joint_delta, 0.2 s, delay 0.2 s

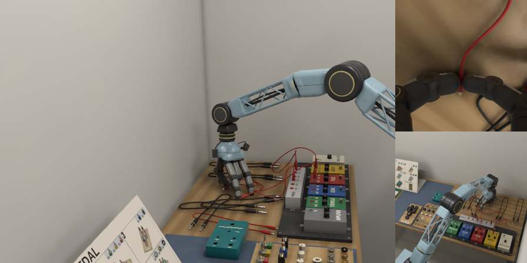R joints 11 49 1 64 5 69 -159, 885 -128 13, -3 9 -100, -84 54 7, 2, tips 0 -14 158, 30 95 176, 0 12 160, -30 96 175. Torso joints 320. Base. Camera 241 1500 722, 41 -87 -27, -91 -41 -5

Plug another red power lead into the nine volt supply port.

R499504500502498495501502t500499500i500500500m500501500r500499500 B500500500
